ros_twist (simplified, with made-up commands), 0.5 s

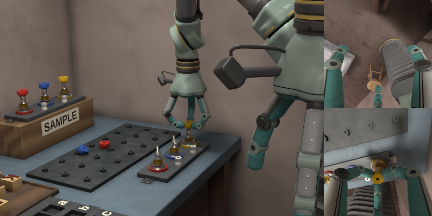R 63 -592 62, 0 0 -100, -95 31 0, 21, tips 0 -19 131, 16 8 131, -15 9 131. L 444 86 259, 0 0 -100, 0 -100 0, 142, tips 0 82 147, 71 -41 147, -71 -41 147. Base. Camera 826 362 468, -56 -78 -28, -81 59 -2

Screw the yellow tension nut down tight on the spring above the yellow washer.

right_twist: {linear: {x: 0.000, y: 0.001, z: -0.003}, angular: {x: 0.00, y: 0.00, z: -0.69}}
right_gripper: {position: 0.006}
right_thumb: {thumb_x: 0.000, thumb_y: 0.000, thumb_z: 0.000}
right_index: {index_x: 0.000, index_y: 0.000, index_z: 0.000}
right_middle: {middle_x: 0.000, middle_y: 0.000, middle_z: 0.000}
left_twist: {linear: {x: -0.001, y: 0.000, z: 0.000}, angular: {x: 0.00, y: 0.00, z: 0.00}}
left_gripper: {position: 0.142}
left_thumb: {thumb_x: 0.000, thumb_y: 0.000, thumb_z: 0.000}
left_index: {index_x: 0.000, index_y: 0.000, index_z: 0.000}
left_middle: {middle_x: 0.000, middle_y: 0.000, middle_z: 0.000}
cmd_vel: {linear: {x: 0.000, y: 0.000}, angular: {z: 0.000}}
